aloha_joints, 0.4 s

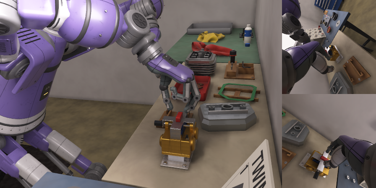R joints -10 135 46 116 -105 55 -103, 558 -178 136, 2 -1 -100, 100 -5 2, 29, tips 15 24 125, 24 68 126, 6 67 125, -10 41 65. L joints 145 39 -96 122 84 -46 -11, 483 -23 167, 50 -2 -86, 5 100 0, 13, tips 15 -27 124, 15 -66 125, 6 -43 74, -10 -40 66. Torso joints 294. Base. Camera 664 -815 431, -28 88 -37, 96 28 -7
[2.535, 0.679, -1.683, 2.129, 1.462, -0.798, -0.201, 0.13, 0.015, -0.027, 0.124, 0.015, -0.066, 0.125, 0.006, -0.043, 0.074, -0.010, -0.040, 0.066, -0.175, 2.359, 0.810, 2.031, -1.832, 0.968, -1.800, 0.30, 0.015, 0.024, 0.125, 0.024, 0.068, 0.126, 0.006, 0.067, 0.125, -0.010, 0.041, 0.065, 0.294, 0.000, 0.000, 0.000]

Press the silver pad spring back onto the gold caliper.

[2.535, 0.679, -1.683, 2.129, 1.462, -0.798, -0.200, 0.14, 0.016, -0.027, 0.124, 0.015, -0.066, 0.125, 0.006, -0.043, 0.074, -0.010, -0.040, 0.065, 0.043, 2.167, 0.813, 2.131, -1.679, 1.105, -1.988, 0.27, 0.015, 0.026, 0.125, 0.024, 0.068, 0.125, 0.006, 0.067, 0.125, -0.010, 0.041, 0.066, 0.294, 0.000, 0.000, 0.000]
